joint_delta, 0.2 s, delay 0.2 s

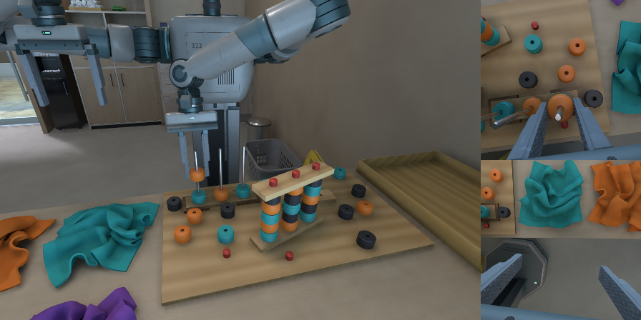R joints 104 68 -77 126 -70 107 -118, 434 -358 312, 0 0 -100, 0 -100 0, 128. L joints 107 2 -113 115 -97 71 -59, 494 -64 122, 25 4 -97, 14 -99 0, 41. Torso joints 692. Base. Camera 1102 -14 495, -87 10 -48, 11 99 2

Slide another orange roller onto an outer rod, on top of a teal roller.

R500500500500500500501500 L455486463491439485528460 B500500500
